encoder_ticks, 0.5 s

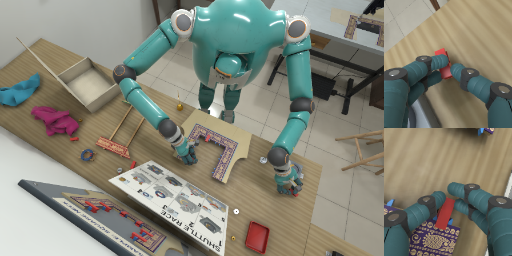R joints 65 61 -59 98 84 -54 44, 533 -150 43, 25 45 -86, 96 -1 27, 5, tips 0 -11 146, 12 8 145, -12 14 147. L joints 61 28 -33 72 6 -98 143, 646 288 48, 41 53 -74, 48 -82 -31, 5, tips 0 12 145, 12 -8 145, -12 -14 147. Torso joints 470. Base. Camera 742 -144 858, -41 -3 -91, -7 100 0
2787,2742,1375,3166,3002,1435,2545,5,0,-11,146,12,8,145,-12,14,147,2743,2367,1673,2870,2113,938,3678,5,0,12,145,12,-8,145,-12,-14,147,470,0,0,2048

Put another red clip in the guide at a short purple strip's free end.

2775,2759,1380,3176,3009,1439,2534,5,0,-12,146,12,9,145,-12,15,147,2743,2367,1673,2870,2113,938,3679,0,0,9,144,12,-8,146,-12,-9,145,470,0,0,2048
